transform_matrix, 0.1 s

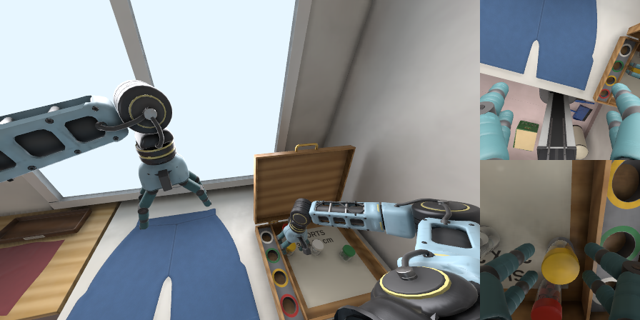R 356 -383 59, 0 -1 -100, 26 97 -1, 55, tips 19 -36 131, 19 35 131, -19 35 131, -19 -35 131. L 412 -15 440, 0 0 -100, 0 -100 0, 112, tips 19 66 131, 19 -66 131, -19 -66 131, -19 66 131. Base. Head -26 34. Camera 133 -40 729, 74 -36 -56, -43 -90 0
right matrix: -0.966 0.259 -0.002 0.356 0.259 0.966 -0.006 -0.383 0.000 -0.006 -1.000 0.059; gripper: 0.055; thumb: 0.019 -0.036 0.131; index: 0.019 0.035 0.131; middle: -0.019 0.035 0.131; ring: -0.019 -0.035 0.131
left matrix: 1.000 0.000 -0.002 0.412 0.000 -1.000 0.002 -0.015 -0.002 -0.002 -1.000 0.440; gripper: 0.112; thumb: 0.019 0.066 0.131; index: 0.019 -0.066 0.131; middle: -0.019 -0.066 0.131; ring: -0.019 0.066 0.131
base: 0.000 0.000 0.000
head: -0.448 0.597

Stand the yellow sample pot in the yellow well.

right matrix: -0.966 0.259 -0.001 0.356 0.259 0.966 -0.006 -0.383 0.000 -0.006 -1.000 0.059; gripper: 0.031; thumb: 0.019 -0.024 0.131; index: 0.019 0.023 0.131; middle: -0.019 0.023 0.131; ring: -0.019 -0.023 0.131
left matrix: 1.000 0.000 -0.001 0.412 0.000 -1.000 0.001 -0.015 -0.001 -0.001 -1.000 0.440
